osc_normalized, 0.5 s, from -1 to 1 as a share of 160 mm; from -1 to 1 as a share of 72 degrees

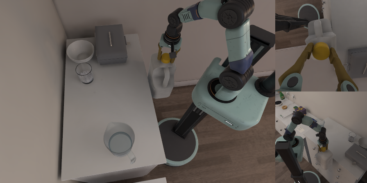R 20 -279 181, 0 0 -100, 34 -94 0, 45. Camera 558 -91 832, -42 -25 -87, -58 81 4

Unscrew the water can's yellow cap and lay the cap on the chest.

[0.006, -0.007, -0.531, 0.000, 0.000, 0.000, 0.29]
